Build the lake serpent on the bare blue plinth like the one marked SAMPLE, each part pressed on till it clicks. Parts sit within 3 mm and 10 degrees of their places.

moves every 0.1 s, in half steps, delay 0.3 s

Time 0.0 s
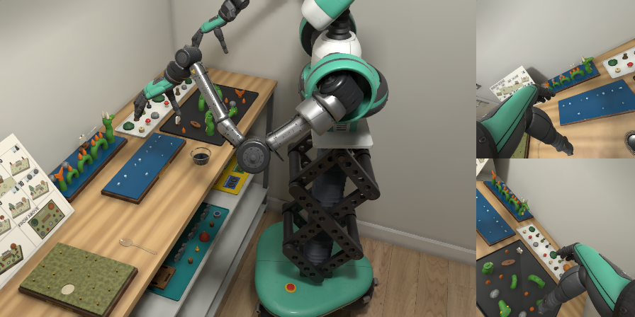C538 R477687656500600500400500508096t515488623i521606624m504606625r487607622l472604602e573628700 L442690548500600500600500493096t515512623i521394624m504394625r487393622l472396602e513697504

hold
L503504497
L508510491501500498500
L518520484503502495500
L528532477505504494500
L543546468508502491500
L557558462509502489500
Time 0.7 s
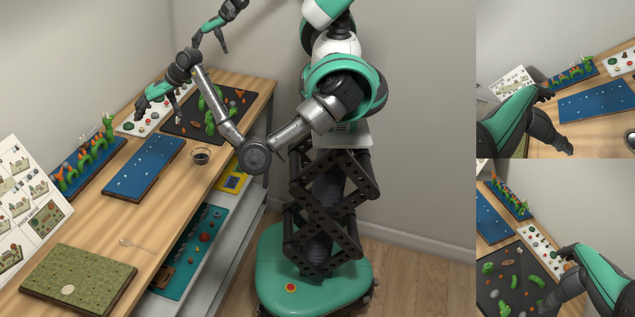C538 R477687656500600500400500508096t515488623i521606624m504606625r487607622l472604602e573628700 L442691547501600501600499493096t515512623i521394624m504394625r487393622l472396602e514698503

L569568458509504489500
L576572456509504487500
L579572457506502486500
L580572459502502487500
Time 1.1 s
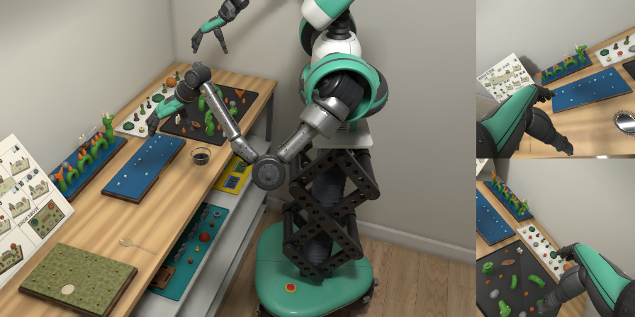C538 R477687656500600500400500508096t515488623i521606624m504606625r487607622l472604602e573628700 L454703540508599507599493491096t515512623i521394624m504394625r487393622l472396602e523706497

L581572463500504485500
L584570466497506482500
L584568468494508481500
L585566470494508481500
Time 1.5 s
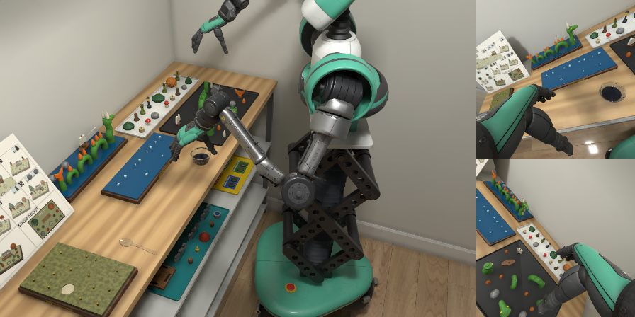C538 R477687656500600500400500508096t515488623i521606624m504606625r487607622l472604602e573628700 L471719531517598510598484488096t515512623i521394624m504394625r487393622l472396602e543715488

L586564472494510481500
L588562473492512480500e579494484
L591560477491512478500
L592558478492514475500
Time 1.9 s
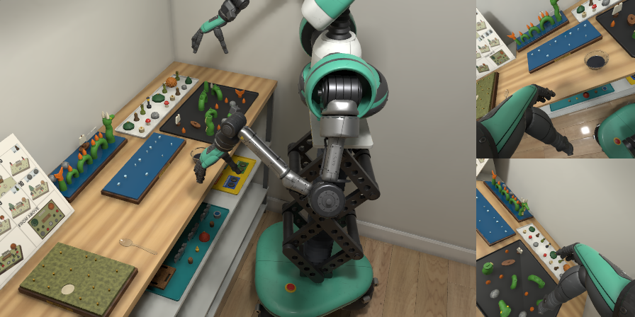C538 R477687656500600500400500508096t515488623i521606624m504606625r487607622l472604602e573628700 L491733524530595505594471483096t515512623i521394624m504394625r487393622l472396602e563717481

L590554479492516475500
L590550479492516475500
L580544482494514479500
L569536485496512480500
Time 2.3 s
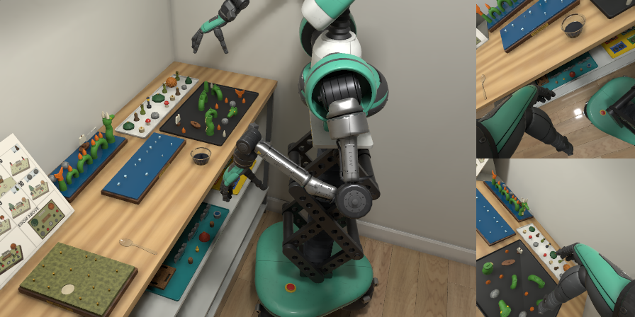C538 R477687656500600500400500508096t515488623i521606624m504606625r487607622l472604602e573628700 L511746518546589496586455476096t515512623i521394624m504394625r487393622l472396602e580715477

L552524491497510484500
L536516493497508490500
L520508496498504494500
hold
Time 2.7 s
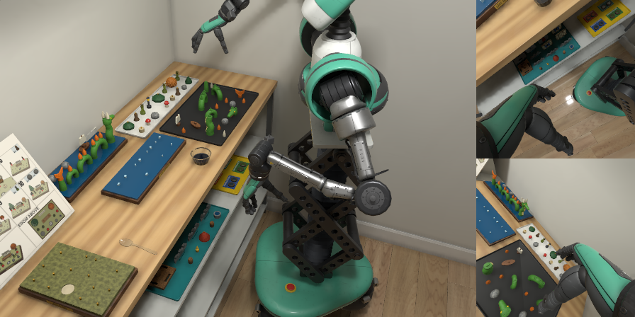C538 R477687656500600500400500508096t515488623i521606624m504606625r487607622l472604602e573628700 L528755514558581488575441470096t515512623i521394624m504394625r487393622l472396602e592709475

hold
R502500499
R507508502503498497500
R512520505510496491500 L500500500
R521536508516494483500
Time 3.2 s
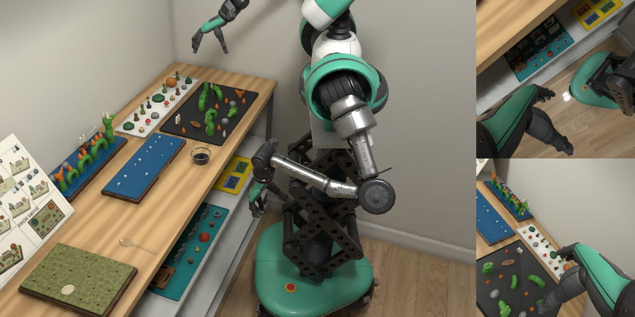C538 R477687656500600500400500508096t515488623i521606624m504606625r487607622l472604602e573628700 L532756514560578485572438469096t515512623i521394624m504394625r487393622l472396602e594708474

R531550512522494477500
R544562522529490472500
R556568533536488466500
R564564545541488463500
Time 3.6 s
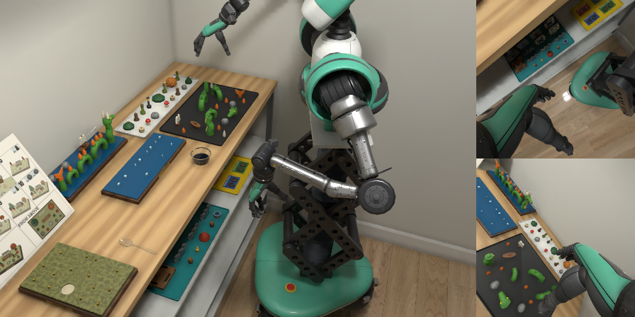C538 R480692657507600507400506506096t515488623i521606624m504606625r487607622l472604602e571626699 L532756514560578485572438469096t515512623i521394624m504394625r487393622l472396602e594708474

R566554557543490462500
R566540572544492466500
R564526581545494468500
R561508590544496472500
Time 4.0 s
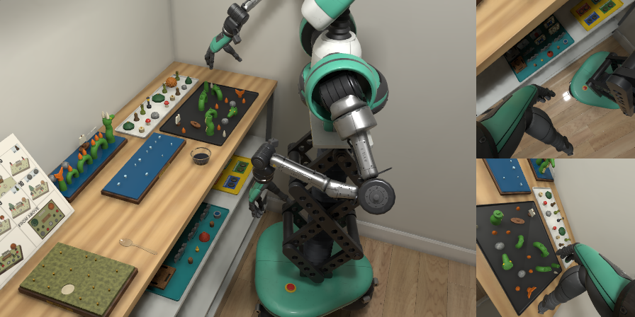C538 R492705665529590533404529503096t515488623i521606624m504606625r487607622l472604602e565620694 L532756514560578485572438469096t515512623i521394624m504394625r487393622l472396602e594708474

R559494599544498478500e508490493
R552486603544504487500e518496503
R543484600541508496500
R524494578533510511500
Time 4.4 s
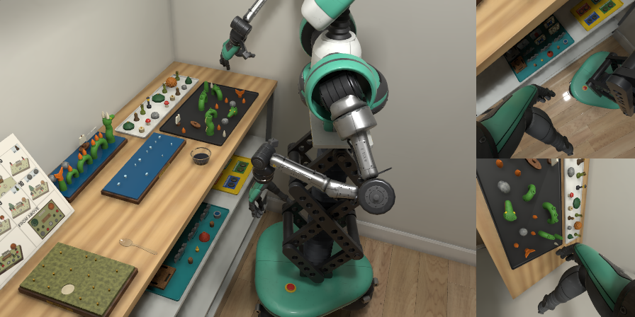C538 R507711684546565560414549512096t515488623i521606624m504606625r487607622l472604602e562616690 L532756513560578485572438469096t515512623i521394624m504394625r487393622l472396602e594708474

R500506548520512525500
R468524505505512536500
R443538469490508543500
R426538443482504543500
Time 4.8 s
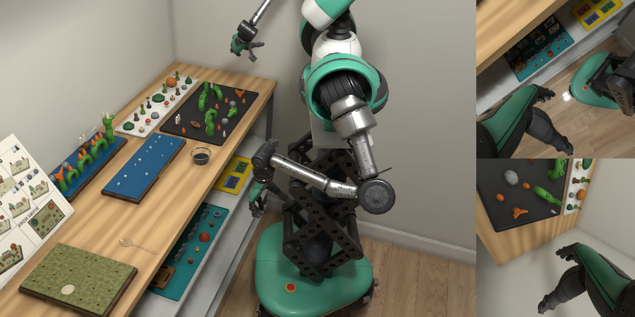C538 R516708705551544573417546531096t515488623i521606624m504606625r487607622l472604602e565615691 L532756514560578485572438469096t515512623i521394624m504394625r487393622l472396602e594708474

R418532429477502540500e461538510
R417524421472498538500e460528500
R418516416471496536500
R420510416468494533500
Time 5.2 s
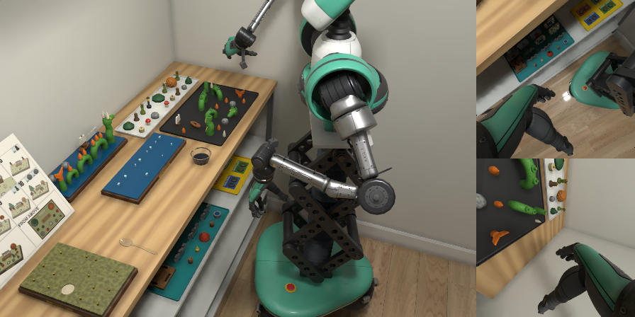C538 R505715700541561568409522536096t515488623i521606624m504606625r487607622l472604602e561623695 L532756514560578485572438469096t515512623i521394624m504394625r487393622l472396602e594708474

R422508415466492531500
R424504414464492532500
R424502416461492531500e471506486
R426502420461492529500
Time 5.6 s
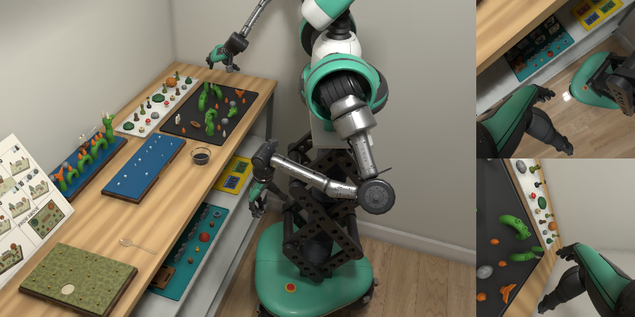C538 R487720682521581554405504531096t515488623i521606624m504606625r487607622l472604602e552628694 L532756513560578485572438469096t515512623i521394624m504394625r487393622l472396602e594708474

R430504427461490529500
R445508443464492526500
R459508462469496522500
R470508478476498516500
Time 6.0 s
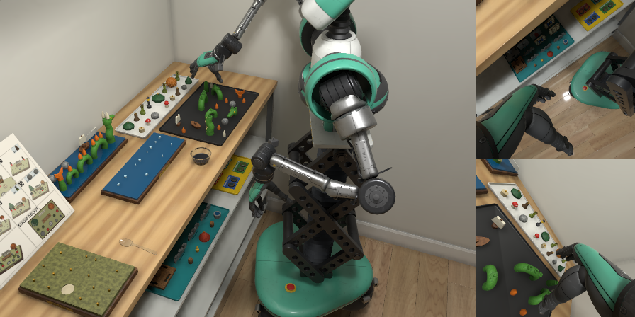C538 R469722663499595531404491526096t515488623i521606624m504606625r487607622l472604602e545630691 L532756514560578485572438469096t515512623i521394624m504394625r487393622l472396602e594708474

R481506485485498511500
R491502492492498507500
hold
R500498500
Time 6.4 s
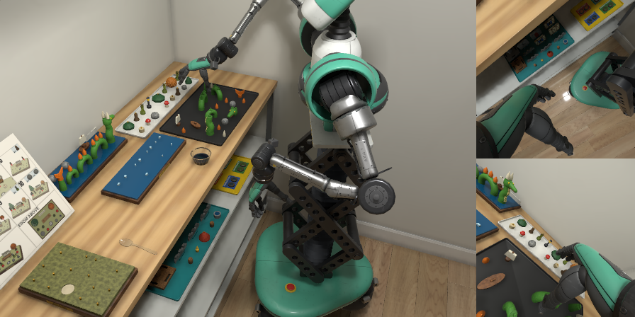C538 R459724653484598509405482526096t515488623i521606624m504606625r487607622l472604602e543636693 L532756514560578485572438469096t515512623i521394624m504394625r487393622l472396602e594708474

hold
hold
hold
R506494500503500497500
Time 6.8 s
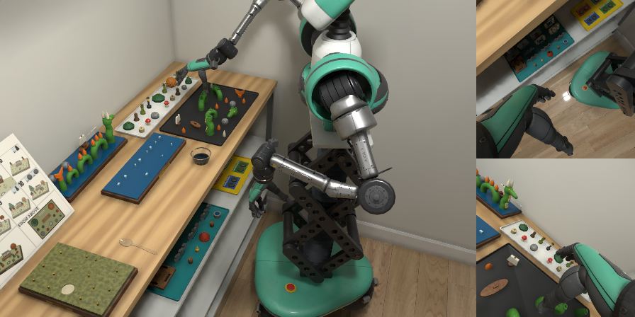C538 R458724652481598505405480525096t515488623i521606624m504606625r487607622l472604602e544637693 L532756513560578485572438469096t515512623i521394624m504394625r487393622l472396602e594708474

R517490501506500494500
R529486506511498488500
R542486514520494483500
R555488531530490481500
R566494551539488478500
